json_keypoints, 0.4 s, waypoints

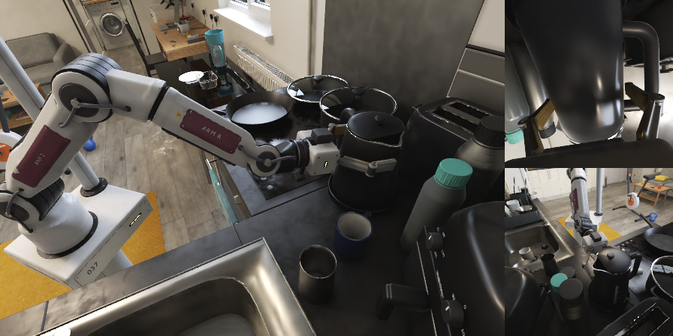R 790 372 160, 78 60 -17, -61 79 0, 144. Camera 765 -194 564, -36 67 -65, 92 38 -12
{"arm": {"points": [697.1, 299.3, 180.4, 840.7, 307.3, 159.8, 740.2, 436.5, 159.6]}}

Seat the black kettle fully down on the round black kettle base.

{"arm": {"points": [621.1, 239.3, 202.4, 764.6, 247.4, 181.8, 664.1, 376.5, 181.8]}}
